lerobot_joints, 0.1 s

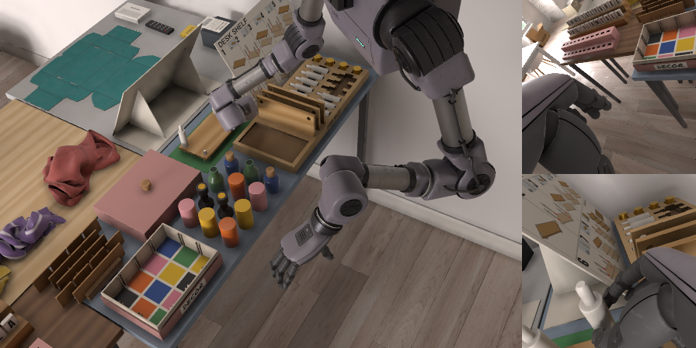R joints -3 17 66 148 92 10, 250 -505 98, 23 -74 -63, -97 -23 -8, 8, tips 15 31 124, 22 63 125, 5 46 62, -12 43 56, -28 40 50. L joints -22 12 136 8 -80 0, 334 301 322, -6 7 -100, -99 13 7, 96, tips 15 12 123, 26 -105 124, 5 -106 125, -16 -106 122, -40 -102 103. Torso joints 726. Base. Camera 564 931 1377, -17 -65 -75, -93 35 -9
{"right_j1.pos": -2.6, "right_j2.pos": 17.1, "right_j3.pos": 66.5, "right_j4.pos": 147.7, "right_j5.pos": 92.3, "right_j6.pos": 9.9, "right_grip.pos": 9, "right_thumb_x.pos": 14.9, "right_thumb_y.pos": 31.1, "right_thumb_z.pos": 124.3, "right_index_x.pos": 21.9, "right_index_y.pos": 63.1, "right_index_z.pos": 125.5, "right_middle_x.pos": 5.0, "right_middle_y.pos": 45.6, "right_middle_z.pos": 62.1, "right_ring_x.pos": -11.8, "right_ring_y.pos": 43.1, "right_ring_z.pos": 55.5, "right_little_x.pos": -27.8, "right_little_y.pos": 40.3, "right_little_z.pos": 50.2, "left_j1.pos": -21.9, "left_j2.pos": 12.1, "left_j3.pos": 136.1, "left_j4.pos": 8.1, "left_j5.pos": -80.3, "left_j6.pos": 0.3, "left_grip.pos": 100, "left_thumb_x.pos": 15.0, "left_thumb_y.pos": 12.0, "left_thumb_z.pos": 123.1, "left_index_x.pos": 25.9, "left_index_y.pos": -105.4, "left_index_z.pos": 124.4, "left_middle_x.pos": 5.0, "left_middle_y.pos": -106.2, "left_middle_z.pos": 125.3, "left_ring_x.pos": -16.1, "left_ring_y.pos": -106.3, "left_ring_z.pos": 121.7, "left_little_x.pos": -39.7, "left_little_y.pos": -102.0, "left_little_z.pos": 103.2, "t1.pos": 726.2, "forward.pos": 0.0, "left.pos": 0.0, "turn_left.pos": 0.0}

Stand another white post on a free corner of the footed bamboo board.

{"right_j1.pos": -1.4, "right_j2.pos": 16.6, "right_j3.pos": 62.8, "right_j4.pos": 147.1, "right_j5.pos": 90.0, "right_j6.pos": 11.2, "right_grip.pos": 0, "right_thumb_x.pos": 19.3, "right_thumb_y.pos": 52.3, "right_thumb_z.pos": 117.3, "right_index_x.pos": 19.9, "right_index_y.pos": 42.7, "right_index_z.pos": 117.4, "right_middle_x.pos": 5.0, "right_middle_y.pos": 45.1, "right_middle_z.pos": 62.5, "right_ring_x.pos": -11.6, "right_ring_y.pos": 42.6, "right_ring_z.pos": 55.7, "right_little_x.pos": -27.5, "right_little_y.pos": 39.9, "right_little_z.pos": 50.7, "left_j1.pos": -21.9, "left_j2.pos": 12.2, "left_j3.pos": 136.1, "left_j4.pos": 8.2, "left_j5.pos": -80.3, "left_j6.pos": 0.3, "left_grip.pos": 100, "left_thumb_x.pos": 15.0, "left_thumb_y.pos": 11.9, "left_thumb_z.pos": 123.1, "left_index_x.pos": 25.9, "left_index_y.pos": -105.4, "left_index_z.pos": 124.4, "left_middle_x.pos": 5.0, "left_middle_y.pos": -106.2, "left_middle_z.pos": 125.3, "left_ring_x.pos": -16.1, "left_ring_y.pos": -106.3, "left_ring_z.pos": 121.7, "left_little_x.pos": -39.7, "left_little_y.pos": -102.0, "left_little_z.pos": 103.2, "t1.pos": 726.3, "forward.pos": 0.0, "left.pos": -0.1, "turn_left.pos": 0.0}
